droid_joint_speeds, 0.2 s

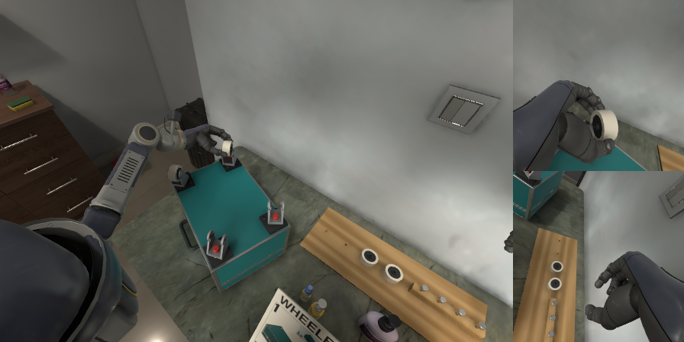R joints 83 72 -63 95 96 -88 -36, 431 -369 340, 0 0 -100, 71 70 0, 17, tips 15 25 125, 15 69 126, 6 43 75, -10 40 66, -22 39 60. L joints 69 48 -59 74 91 -59 10, 582 317 265, 18 -81 -56, -98 -21 0, 43, tips 16 -17 124, 24 -74 125, 6 -75 125, -10 -42 56, -22 -42 51. Torso joints 636. Base. Camera 107 28 747, 63 24 -74, 36 -93 0

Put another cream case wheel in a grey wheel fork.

[0.00, 0.00, 0.00, 0.00, 0.00, 0.00, 0.00, 0.82, 0.000, 0.000, 0.000, 0.000, 0.000, 0.000, 0.000, 0.000, 0.000, 0.000, 0.000, 0.000, 0.000, 0.000, 0.000, -0.01, -0.04, 0.00, -0.04, 0.00, 0.01, -0.07, 0.71, 0.000, 0.000, 0.000, 0.000, 0.000, 0.000, 0.000, 0.000, 0.000, 0.000, 0.000, 0.000, 0.000, 0.000, 0.000, 0.000, 0.000, 0.000, 0.00]
